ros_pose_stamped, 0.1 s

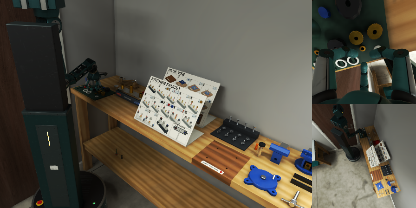R 386 -156 46, 0 0 -100, -100 9 0, 31, tips 0 -24 137, 20 12 136, -21 12 136. Base. Camera -1285 -526 791, 89 -6 -45, -4 -100 5
pose: {position: {x: 0.3861, y: -0.1563, z: 0.0460}, orientation: {x: 0.675, y: -0.738, z: 0.001, w: 0.000}}
gripper: {position: 0.0310}
thumb: {thumb_x: 0.0000, thumb_y: -0.0244, thumb_z: 0.1367}
index: {index_x: 0.0201, index_y: 0.0116, index_z: 0.1364}
middle: {middle_x: -0.0206, middle_y: 0.0119, middle_z: 0.1361}
base: {forward: 0.0000, left: 0.0000, turn_left: 0.000}

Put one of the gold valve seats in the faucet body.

pose: {position: {x: 0.3861, y: -0.1563, z: 0.0430}, orientation: {x: 0.675, y: -0.737, z: 0.001, w: -0.001}}
gripper: {position: 0.0313}
thumb: {thumb_x: 0.0000, thumb_y: -0.0244, thumb_z: 0.1366}
index: {index_x: 0.0204, index_y: 0.0118, index_z: 0.1371}
middle: {middle_x: -0.0205, middle_y: 0.0123, middle_z: 0.1360}
